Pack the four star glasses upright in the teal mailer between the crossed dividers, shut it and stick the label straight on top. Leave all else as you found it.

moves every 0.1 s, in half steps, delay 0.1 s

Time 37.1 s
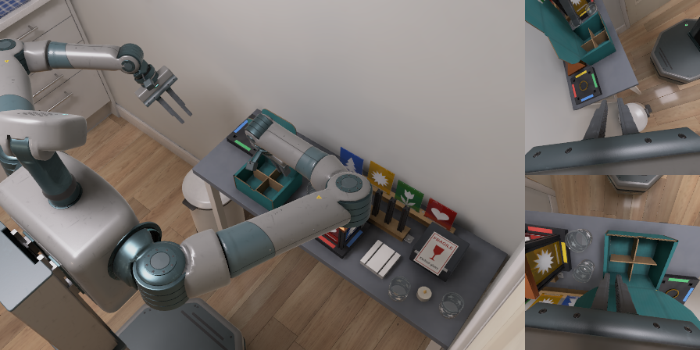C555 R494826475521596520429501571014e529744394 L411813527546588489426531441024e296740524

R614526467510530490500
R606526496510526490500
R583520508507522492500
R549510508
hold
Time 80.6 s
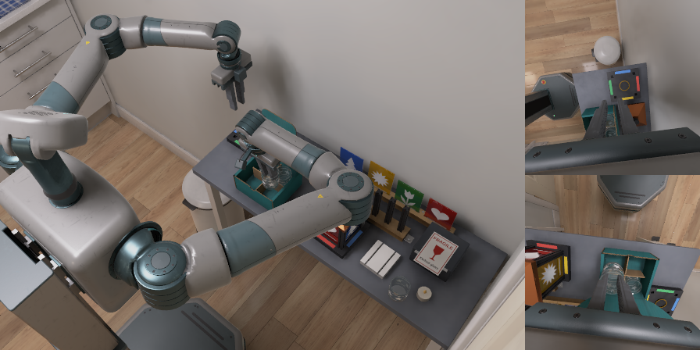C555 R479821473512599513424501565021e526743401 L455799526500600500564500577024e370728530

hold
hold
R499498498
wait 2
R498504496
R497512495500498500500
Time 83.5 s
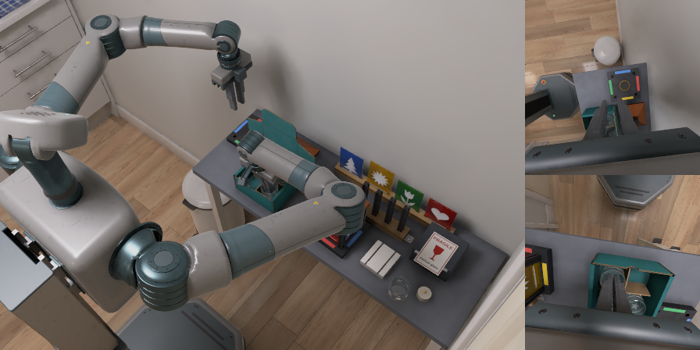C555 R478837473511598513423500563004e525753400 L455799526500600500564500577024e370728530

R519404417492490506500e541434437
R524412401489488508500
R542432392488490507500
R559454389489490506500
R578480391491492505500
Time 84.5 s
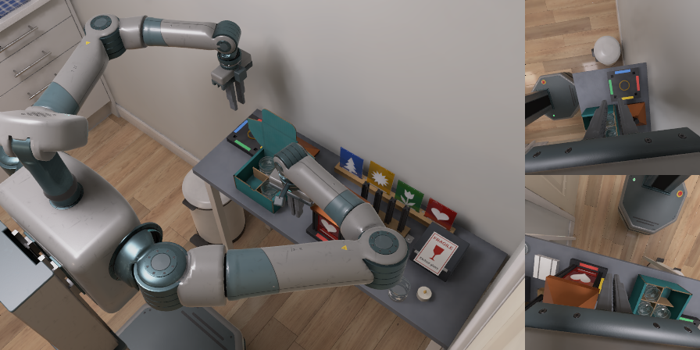C555 R503820433502600504416500554004e539739352 L455799526500600500564500577024e370728530

R594512400495494503500
R597512401495496503500
R600514406496496502500
R603516413496496500500
R611518423
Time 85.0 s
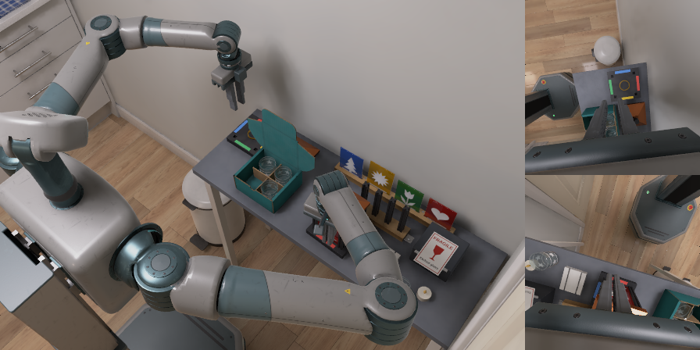C555 R524823412500600501414499551004e537739326 L455799526500600500564500577024e370728530

R616520432497500499500e486494444
R621520438
R620520441
R619522439
R614520442
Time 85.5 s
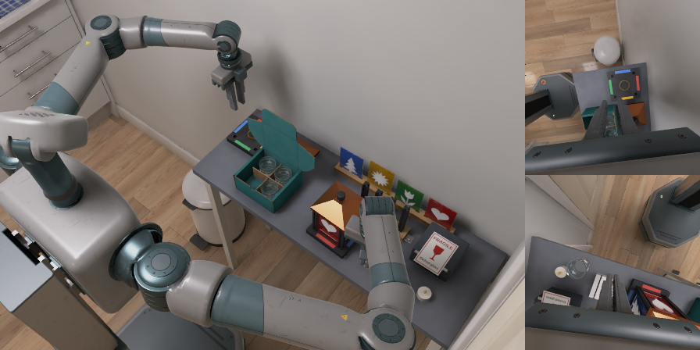C555 R549828397499600500414499550004e534738316 L455799526500600500564500577024e370728530

R598516450
R575512462
R544506477
hold
hold
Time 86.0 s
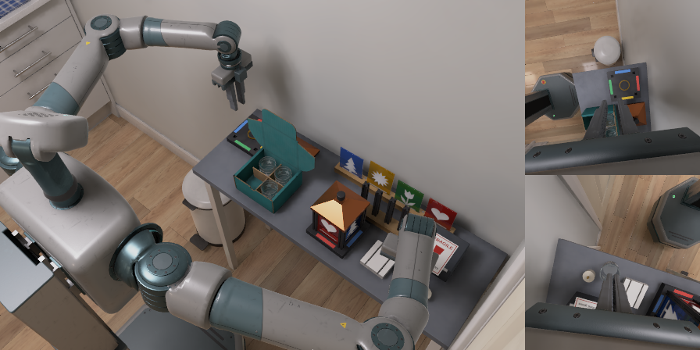C555 R567831388499600500414499550004e533739314 L455799526500600500564500577024e370728530

hold
hold
R498498501
R498500501
R498510501
R498524501
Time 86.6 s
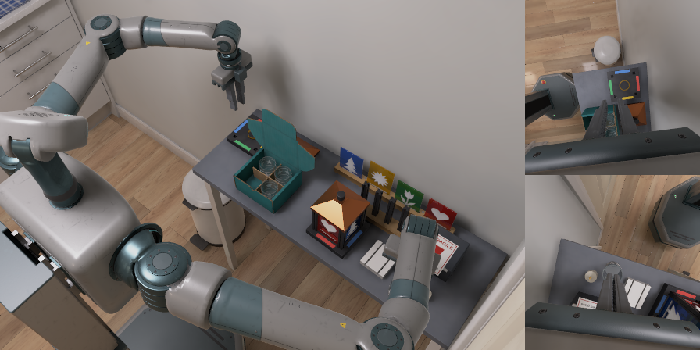C555 R568832388500600500414500551004e533739314 L455799526500600500564500577024e370728530

R498542501
R498552501e506510520
R498552501e506510520
R499544498e504510516
R497526499
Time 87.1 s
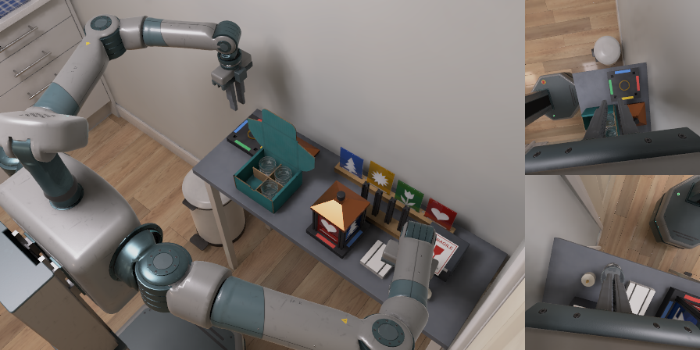C555 R568841389500600500414500551004e534742317 L455799526500600500564500577024e370729530

hold
R497502499
hold
hold
R497498499500500500522
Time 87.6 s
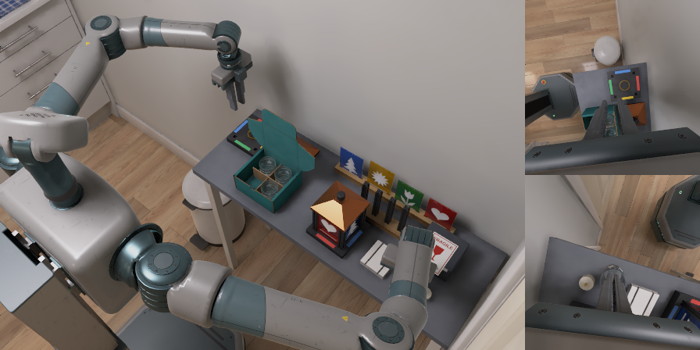C555 R568844388500600500414500551004e534743317 L455799526500600500564500577024e370728530

R497496499
hold
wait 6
R498494501
hold
hold
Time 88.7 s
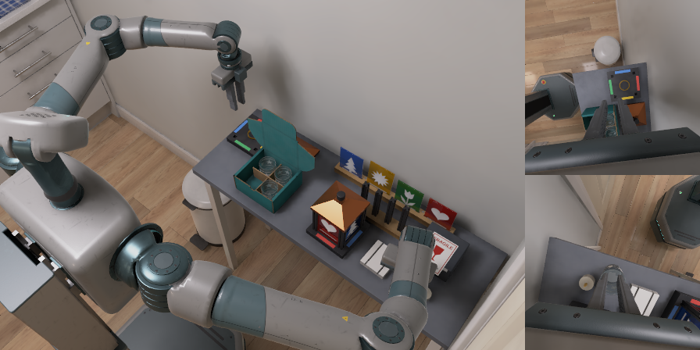C555 R568844388500600500414500551022e534742318 L455799526500600500564500577024e370728530

R496482500
R496460500
R479440507
R447430519501504497500
R415428532499506498500
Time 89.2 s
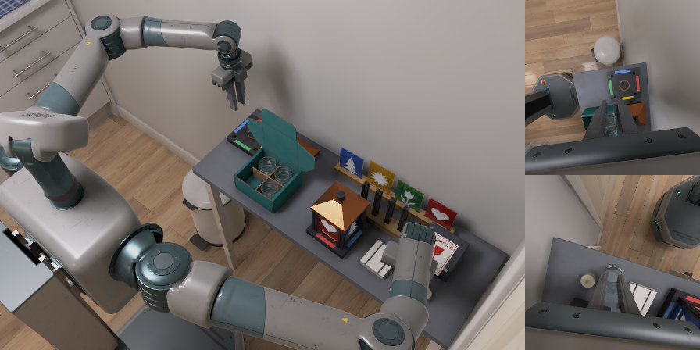C555 R566838389500600500414500551022e533740315 L455799526500600500564500577024e370728530

R395430540500508500500
R386432545500508500500
R382434547501508502500
R381444552500508500500e513484536
R377456559
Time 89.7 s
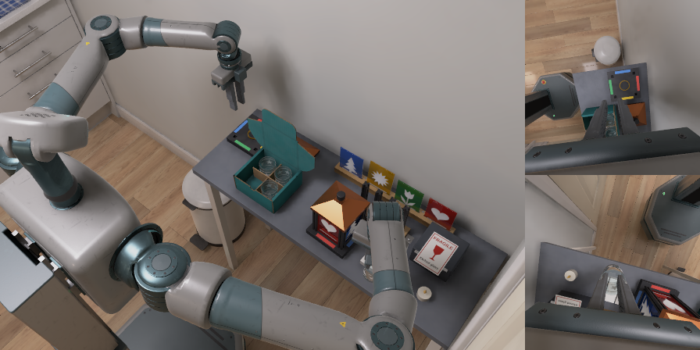C555 R545824398501600500417501556022e534737316 L455799526500600500564500577024e370728530

R375472564
R376480568
R377484572499502503500
R377486572e519504608
R383490578e516502623
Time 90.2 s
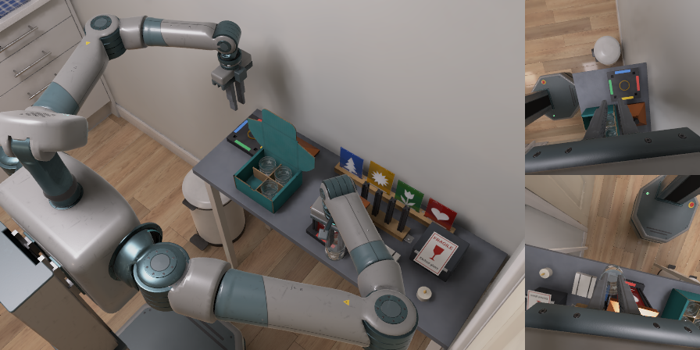C555 R519818412501600500418501557022e538737333 L455799526500600500564500577024e370728530

R391494589
R402498602501502502500
R411500610501504502500
R418502614
R421504615502504499500
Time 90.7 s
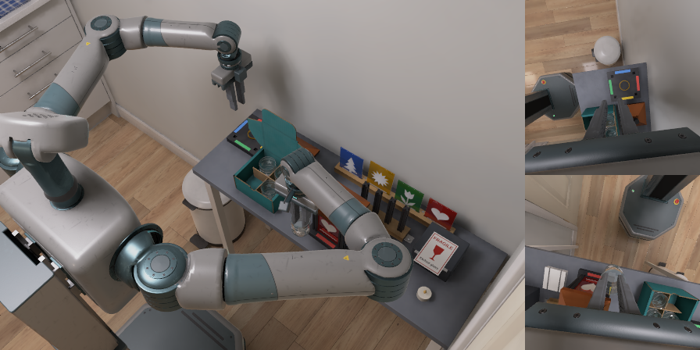C555 R498818433500600500419500559022e539739363 L455799526500600500564500577024e370729530

R421504616502504499500e467510647
R420504617502504499500e460510641
R420504617501504502500e452506636
R421504616501504502500
R423504616502504499500
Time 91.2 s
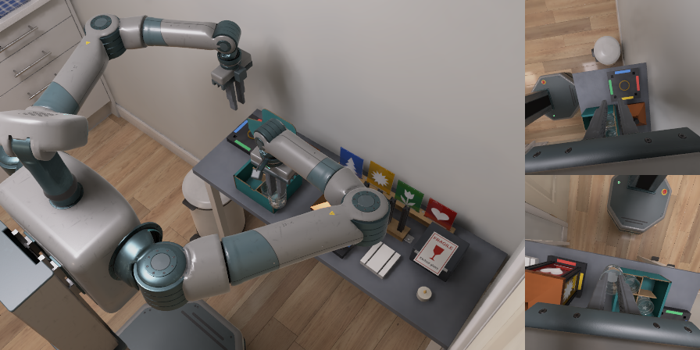C555 R481819458500600499421500561022e530741394 L455799526500600500564500577024e370728530

R422504614502504499500
R428504604
R440502588
R458500561503502501500
R477500533
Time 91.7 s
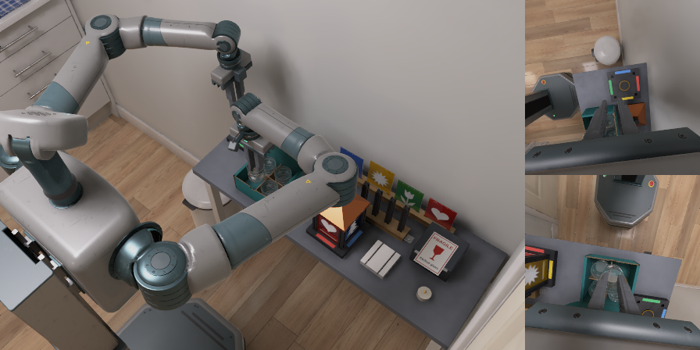C555 R467821481500600499422501563022e517743415 L455799526500600500564500577024e370728530

hold
hold
R501496497
hold
hold
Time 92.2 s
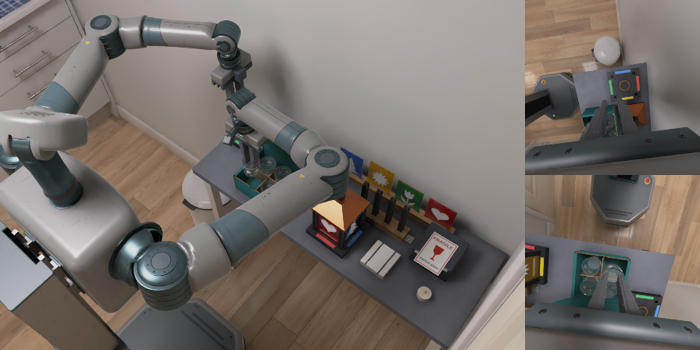C555 R465821484500600500423500564022e516744417 L455799526500600500564500577024e369728530

hold
hold
R500496496
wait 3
R501506497
R501518497
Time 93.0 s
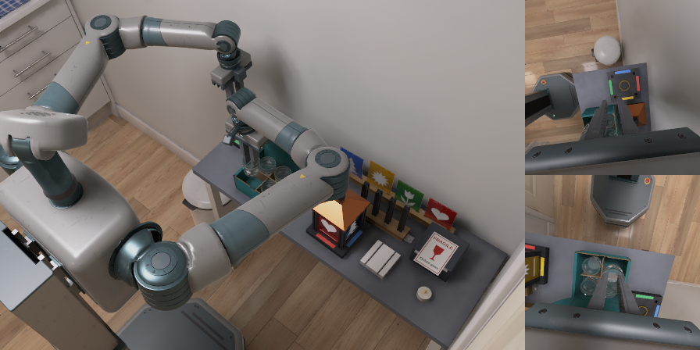C555 R465821484500600500423500564022e516744416 L455799526500600500564500577024e369728530

R500536496e496514502
R500550496e493526504
R501564497
R499576498
R499574498
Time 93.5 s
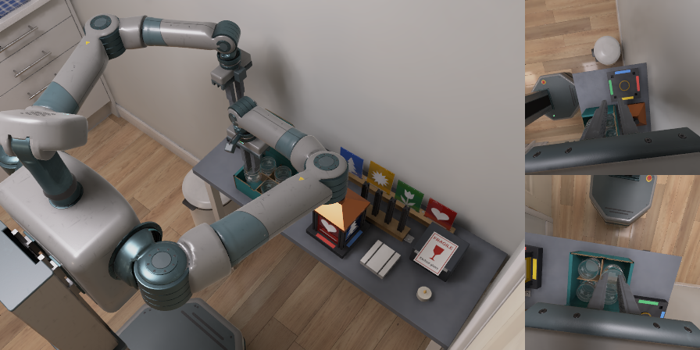C555 R465832484500600500423500564022e515750416 L455799526500600500564500577024e370728530

R498564496
R501548497
R501534497
R499518498
R499508498
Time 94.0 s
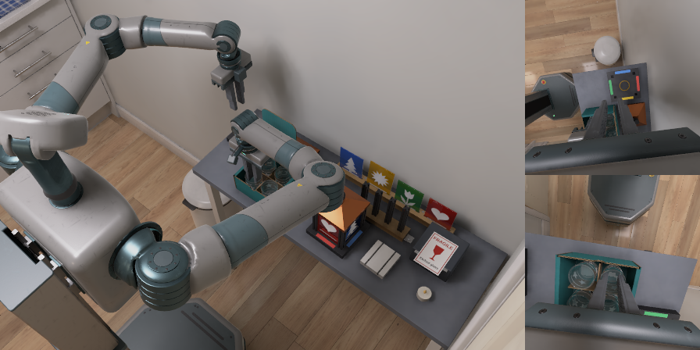C555 R465843484500600500423500564022e513757416 L455799526500600500564500577024e369728530

hold
hold
R501498497499502498490
R501498497499502498490
R501498497500500500494
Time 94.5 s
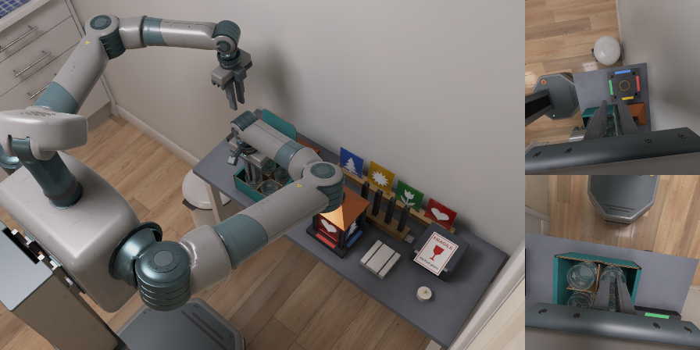C555 R465843484501600500423501564012e513757416 L455799526500600500564500577024e369728530

R499498498500500500495
hold
hold
hold
hold
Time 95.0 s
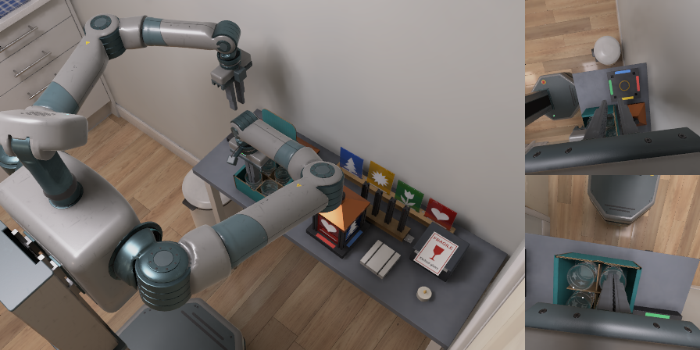C555 R465843484500600499423501564003e513757416 L455799526500600500564500577024e370728530

hold
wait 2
R499470498
R501440497502498499500e511462499
R512414493507490501500e523448488
R526408489510482502500e536444470
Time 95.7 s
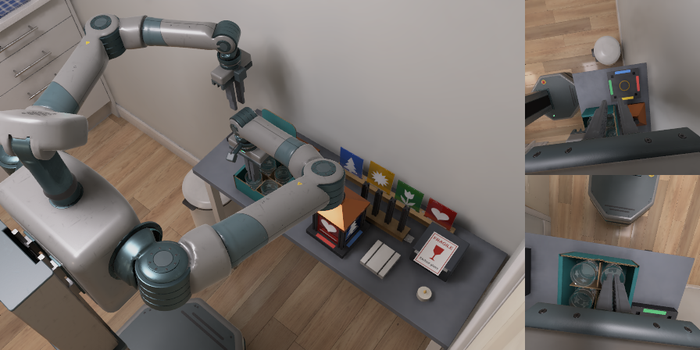C555 R466836484501600501422500563004e515752416 L455799526500600500564500577024e370728530

R543410484514472501500e549448447
R554412483519466501500e555448432
R559414482522462502500e554454423
R557414483522460502500
R556414482520460503500
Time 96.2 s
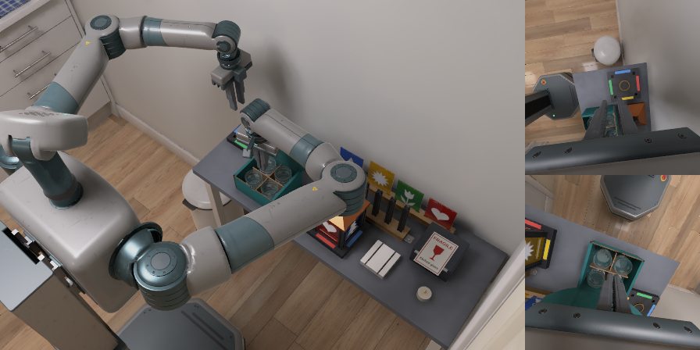C555 R476817480498599514409492542004e526741402 L455799526500600500564500577024e369728530

R556414482522460502521
R558414481522460502500
R558416481522460502500
R560424482522460502500
R565434481522460502500 L502498495
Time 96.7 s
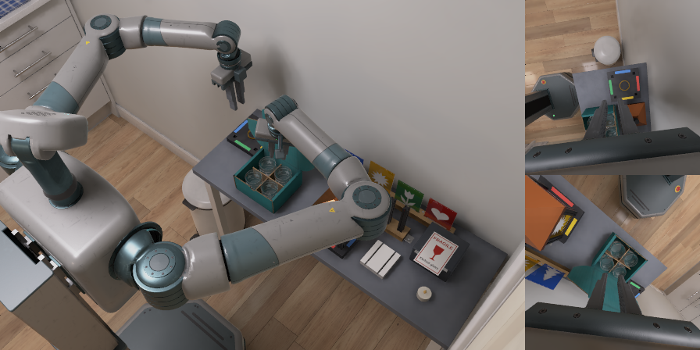C555 R489799477490595528402486511025e535734382 L455799526500600500564500577024e370728530

R574452481522460502500 L516498483
R580466480522460502500 L535498468
R577486484522460502500 L553498454
R569500488522460502500e509520441 L562498447
R551514493521460500500e505528454 L556498452
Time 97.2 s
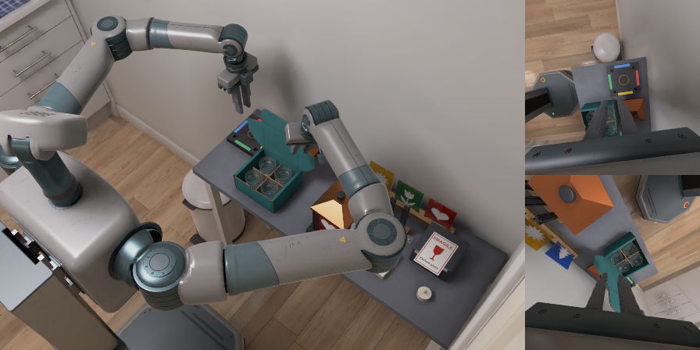C555 R505793473478590538403485480025e538737365 L463799520500600500564500577024e378728527

R536522499522460499500e502534470 L543498461
R526528502523460501500e499542478 L523498479
R520532503523460501500
R520534503522460502500 L499498498
R520534503522460502500
